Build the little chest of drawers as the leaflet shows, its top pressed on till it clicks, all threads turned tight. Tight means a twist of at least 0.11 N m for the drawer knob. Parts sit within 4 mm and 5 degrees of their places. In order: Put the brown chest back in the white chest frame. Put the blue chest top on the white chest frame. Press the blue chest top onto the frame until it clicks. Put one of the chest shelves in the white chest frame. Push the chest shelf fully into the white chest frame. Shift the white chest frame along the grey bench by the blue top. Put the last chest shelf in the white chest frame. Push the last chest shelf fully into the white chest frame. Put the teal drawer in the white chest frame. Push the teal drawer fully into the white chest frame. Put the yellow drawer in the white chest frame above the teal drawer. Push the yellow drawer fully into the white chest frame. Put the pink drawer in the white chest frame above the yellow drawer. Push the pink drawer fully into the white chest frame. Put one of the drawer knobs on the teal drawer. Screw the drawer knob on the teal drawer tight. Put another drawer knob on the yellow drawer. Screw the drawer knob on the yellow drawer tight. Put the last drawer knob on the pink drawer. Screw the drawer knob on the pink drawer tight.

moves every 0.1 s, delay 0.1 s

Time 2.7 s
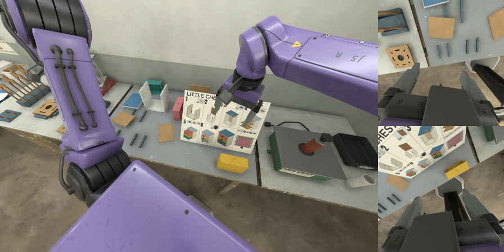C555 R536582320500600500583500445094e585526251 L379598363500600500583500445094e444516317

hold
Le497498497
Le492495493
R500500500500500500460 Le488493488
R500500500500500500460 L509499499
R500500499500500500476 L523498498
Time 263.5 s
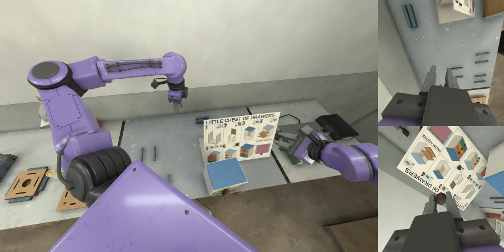C555 R590610314484571569444551434024e619537202 L487614358500600500480500402024e409554326

hold
hold
R500502499500499499500
R504511492503494495500
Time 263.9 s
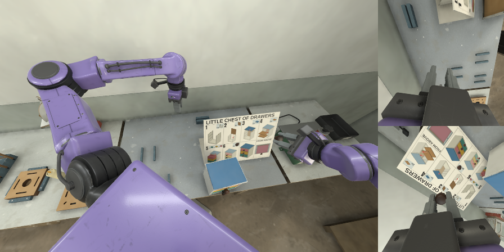C555 R590610315484571569444551434024e619537203 L487614358500600500480500402024e409554327

R508524483506487489500
R513540470511479482500
R513552460515473476500
R509558454519470472500
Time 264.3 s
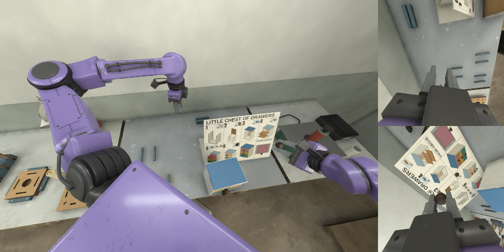C555 R593618309482567572463563432024e621541199 L487614358500600500479500402024e409554326

R503558452521471471500
R496548459520476474500
R493536467517482479500
R490526475514487483500
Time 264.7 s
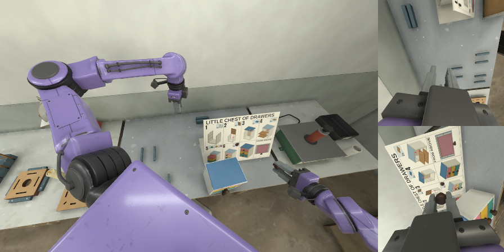C555 R594636294477556580506583444024e623561182 L487614358500600500479500402024e409554327

R491523479512490484500
R490524477513490483500
R481529470518488477500
R468534462525485469500
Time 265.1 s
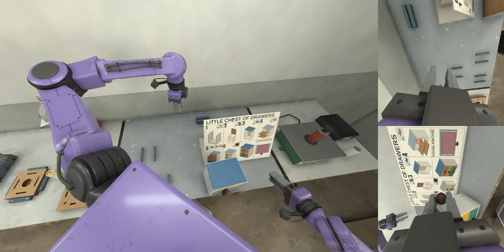C555 R591644286477548585529587459024e619575169 L487614358500600500480500402024e409554326

R452532460530484462500
R441528461532485457500e400569443
R435520466532488455500e386556453
R431513471531491454500e388540468
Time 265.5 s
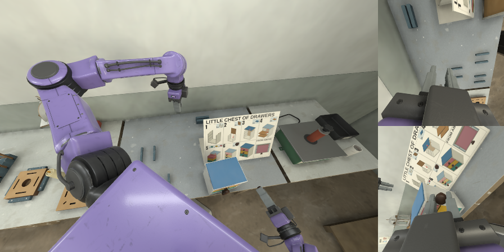C554 R576654274478527594568573495024e597598150 L487613358500600500480500402024e409554327

R430506477530493455500e408524482
R435501483527494458500e433513492
R452498495520496469500e463511501
R470498507512498481500e486513506
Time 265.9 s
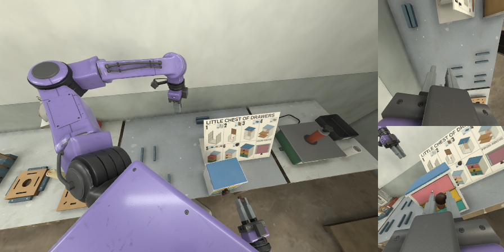C555 R554657266478505597594528520024e565609141 L487614358500600500479500402024e410554327

R487499510
hold
R499500502
hold
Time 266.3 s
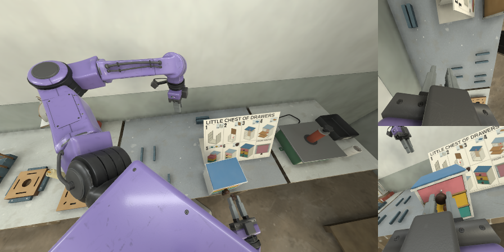C555 R548656268477501597596516523024e561612142 L487614358500600500480500402024e409554326

R500500500
hold
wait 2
R501500500
R501500500
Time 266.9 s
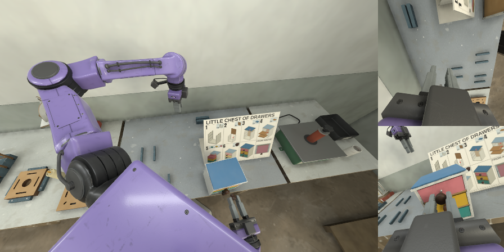C555 R548656268477501597596516523024e561612143 L487614358500600500480500402024e409554327

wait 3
R498502507501500500500
R496504513e505512510
R496504516e506514511
R497502514500500501500e508511509
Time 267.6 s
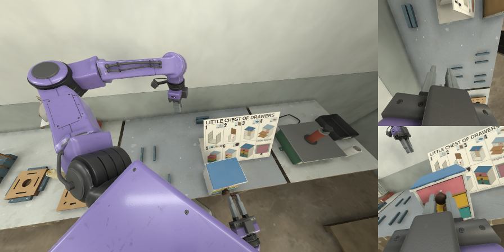C555 R548657270477500597596516523024e561614144 L487614358500600500480500402024e409554327

R498500509499500504500e508507506
R498499506498500509500e511504505
R498499504497500516500e517502505
R499499504495500523500e523501506
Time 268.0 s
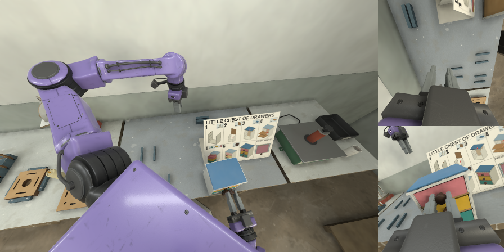C555 R547657274477500597595520522024e564617146 L487614358500600500480500402024e409554327

R500500504493500531500
R500500503492499534500
R499500502494499527500
hold
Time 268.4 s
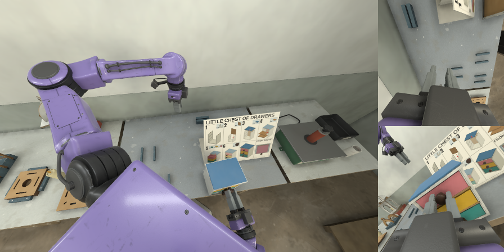C555 R547657275477500597585550520024e571617148 L487614358500600500479500402024e409554327

hold
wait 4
R499499500
hold
hold
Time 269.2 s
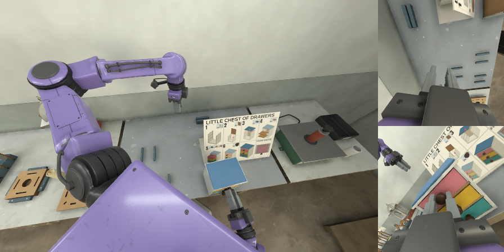C555 R547657275477499597577561519024e572617149 L487614358500600500480500402024e409554327

R499499500500500500500
hold
hold
hold
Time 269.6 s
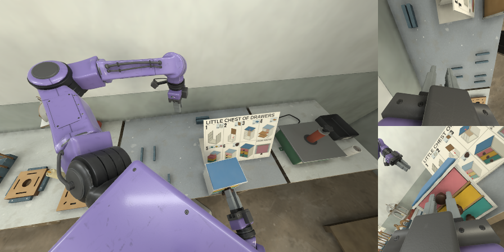C555 R546657275477500597577561518024e572617149 L487614358500600500480500402024e409554327

R499500501495500523490
R499499502490499546500
R499499502485499566500
R499499502484499571500
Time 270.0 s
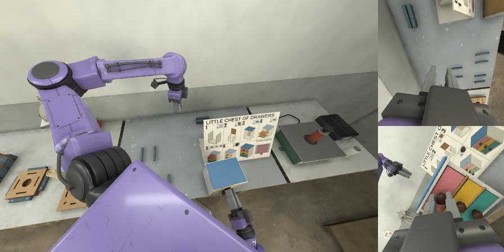C555 R546657275478500597557581513024e574617149 L487614358500600500479500402024e409554327

R499499501484499573500
R499499501484499573500
R500499501484499573500
R500499501483499573500e527496513
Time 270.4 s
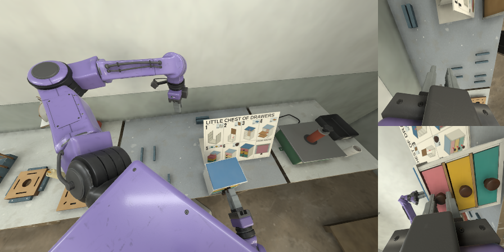C555 R546657275477500597478597495024e582616152 L487614358500600500480500402024e409554327

R500499501483499573500
R500499501483500573500
R500499501484500573500
R500499501484500572500
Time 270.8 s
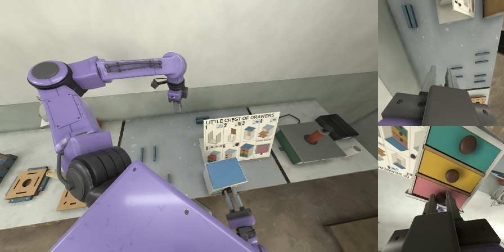C555 R546657275477500597414546480024e590615156 L487614358500600500480500402024e409554327

R501499501484500572500
R501500501483500572500e507499505
R501500501483500573500
R500500501483500573500e500501501
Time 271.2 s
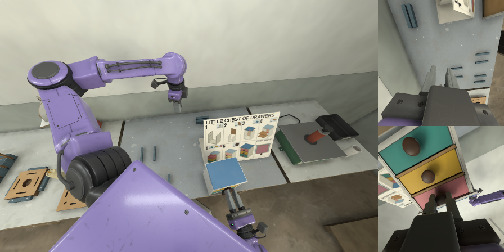C555 R546656276477500597409464478024e595614159 L487614358500600500480500402024e409554327

R500500501484500573500e498501500
R500500501484500573500e495502498
R500500501484500573500e498501499
R500501501483499573500e499501500
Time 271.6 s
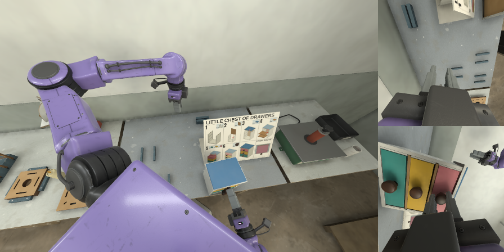C555 R547657276477500597467406492024e595614159 L487614358500600500480500402024e409554327

R500501501483499573500e499501500
R499501501484499573500
R499500501483500573500e500501501
R499500501484500569500e498501500
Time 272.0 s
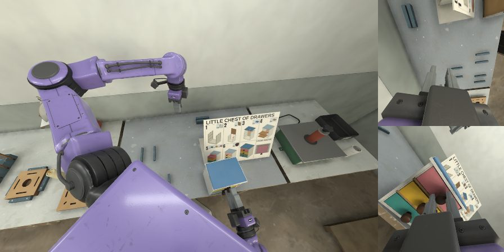C555 R547657276477499597547412511024e594614159 L487614358500600500479500402024e409554327

R499500501488500550500
R500500501494500527500
R500500501
hold
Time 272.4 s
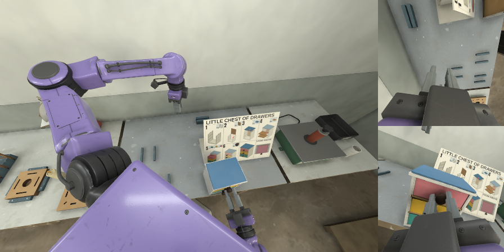C555 R546657276477500597585451520024e594615159 L487614358500600500479500402024e409554327

hold
hold
R499499501506500476510
R499499501511500452507
R499499500516500432500
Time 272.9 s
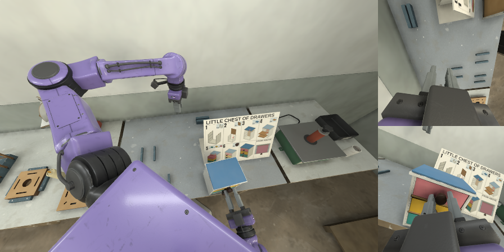C555 R546657276477499597579442519032e594615159 L487614358500600500479500402024e409554327

R500500499517501426500
R500500499518501425500
R500500500517501425500
R500500500517501425500
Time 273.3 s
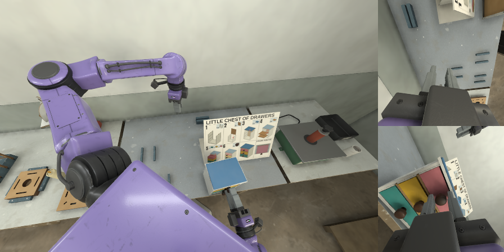C555 R546657276477499597509400501031e588616155 L487614358500600500480500402024e409554327

R500500500517501425500
R500500500517500424500
R500500500517500424500
R500500500517500425500
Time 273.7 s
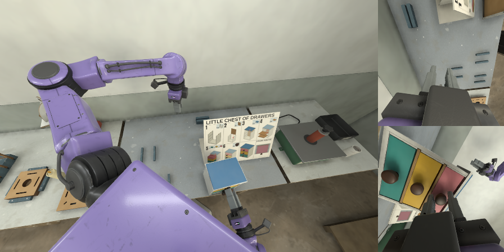C555 R546657276477500597431430483031e580617152 L487614358500600500480500402024e409554327

R500500500517500425500e479503494
R500500500518500425500e487502496
R500500500518500425500e495501499
R500500500518500425500e498500500
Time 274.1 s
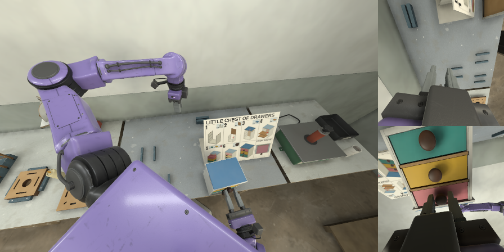C555 R546657276477500597403511477031e573618149 L487614358500600500480500402024e409554327

R501500500517501425500e499500500
R500500500517501425500e500500500
R500500500517500425500e500500499
R500500500517500425500e501500500
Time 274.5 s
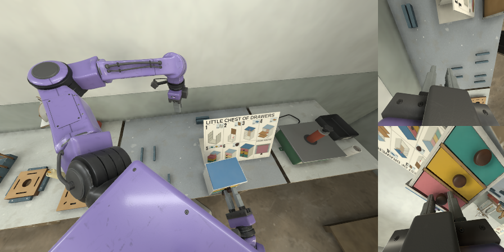C555 R546657276478500597446584488031e572618149 L487614358500600500479500402024e409554327

R500500500517500424500e500500500
R500500500517500424500e499500500
R500500499516500428500e500500500
R500500499512500449500
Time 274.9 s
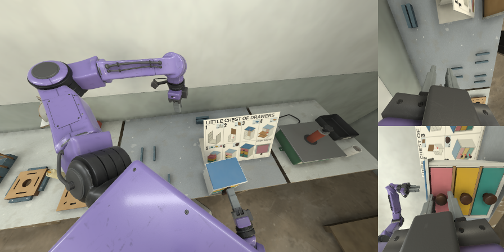C555 R546657276477500597529595507031e572618149 L487614358500600500480500402024e409554327

R500500499507500472500
hold
hold
hold
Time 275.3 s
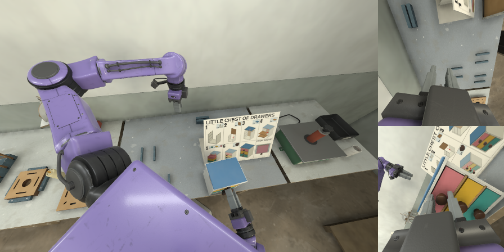C555 R546657276477499597560579515031e572618149 L487614358500600500480500402024e409554327

R500500500494500524485
R500500501489500548500
R500499501484500568500
R500500501483499574500
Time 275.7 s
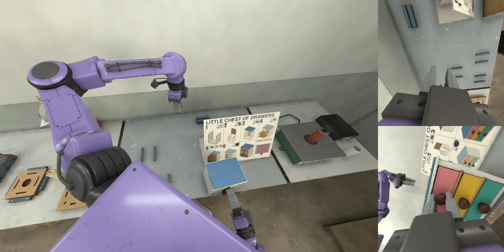C555 R546657276477500597533594508024e574617149 L487614358500600500479500402024e409554327

R500500501483499575500e531496511
R500500501483499575500
R500500500483500575490
R500500500483500575500
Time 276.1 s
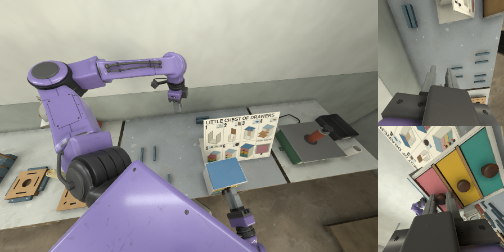C555 R546657276477500597451586489024e583616153 L487614358500600500480500402024e409554327

R500500501483500575500
R500500501483499575500
R500500500483499575500
R500500500483499575500
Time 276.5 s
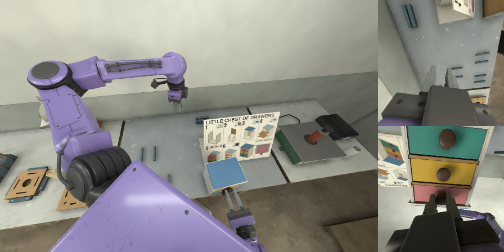C555 R546657276477499597404516478024e590615157 L487614358500600500479500402024e409554327

R500499500483499575500e511498507
R499499501482500576500e505499504
R499499501483500576500e501500501
R499499501483500576500e499501500
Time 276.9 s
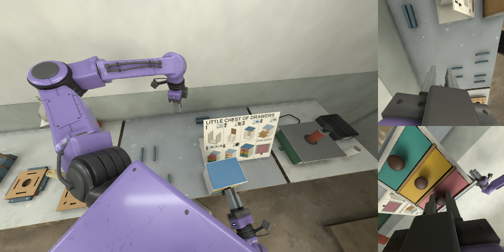C555 R546657276477500597427433483024e594614159 L487614358500600500480500402024e409554327

R500500501483499575500e500500500
R500500500483499575500e501500500
R500500500483499575500e500500500
R500500501483500576500
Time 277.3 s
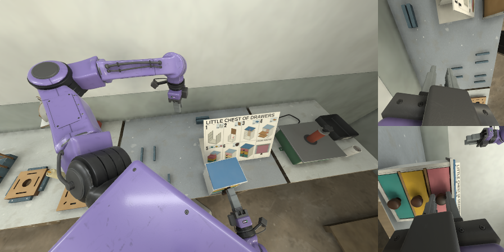C555 R546657276477500597504400501024e594614159 L487614358500600500479500402024e409554327

R500499501483500576500e501500501
R500499501484500572500e499501500
R500500500489500551500
R500500500494500528500
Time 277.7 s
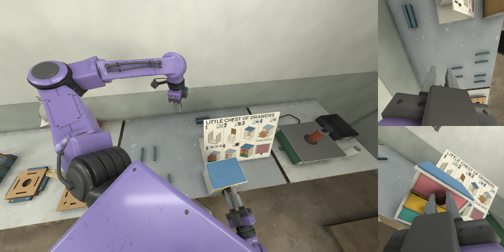C555 R546657276477500597576438518024e595614159 L487614358500600500480500402024e409554327

hold
hold
hold
hold
R500500501506500476510
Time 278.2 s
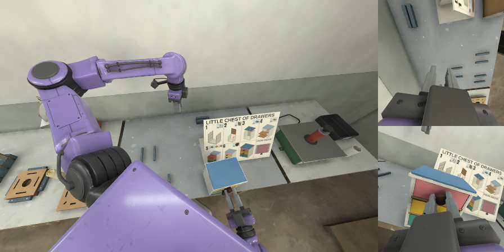C555 R546657276477500597585451520024e595614159 L487614358500600500480500402024e409554327

R500500501511501453507
R500500500516501433500
R500500499517501426500
R500500499517500425500
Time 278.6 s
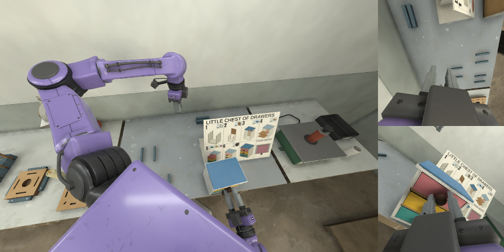C555 R546657276477499597559420513031e592615157 L487614358500600500480500402024e409554327

R500500500517500424500
R500500500517500425500
R500500500518501425500
R500500500518501425500
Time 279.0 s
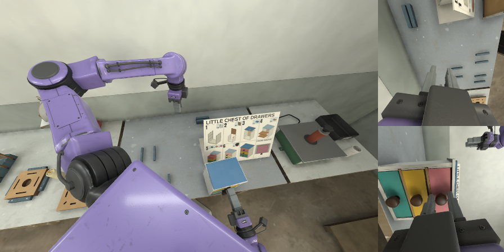C555 R546657276477500597477403494031e585616154 L487614358500600500480500402024e409554327

R500500500517501425500
R500500500517501425500
R500500500517500425500
R500500500517500425500e487501497
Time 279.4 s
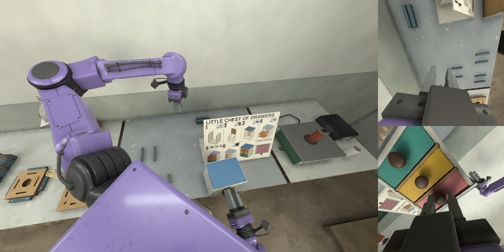C555 R546657276477500597412457479031e576617150 L487614358500600500480500402024e409554327

R500500500517500425500e495500499
R500500500517500425500e499500500
R500500500517500425500e500500500
R500500500517500425500e500500500
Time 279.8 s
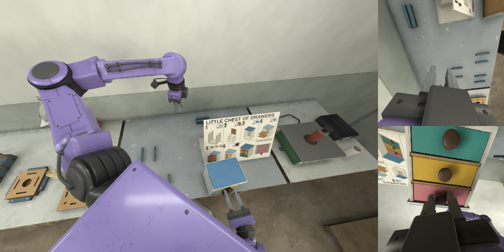C555 R546657276477500597412542479031e572618149 L487614358500600500479500402024e409554327

R500499500518500424500e501500500
R500500500518500424500e501500500
R500500500518500424500e500500500
R500500500517500425500e500500500
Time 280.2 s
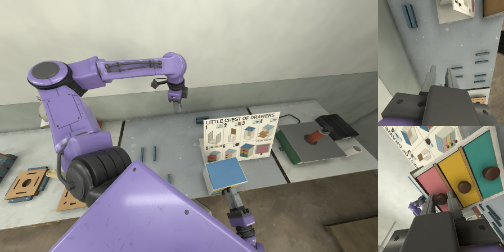C555 R546657276477500597476597495031e572618149 L487614358500600500479500402024e409554327

R500500500516500429500e499500499
R500500500512500449500
R500500500507500472500
hold
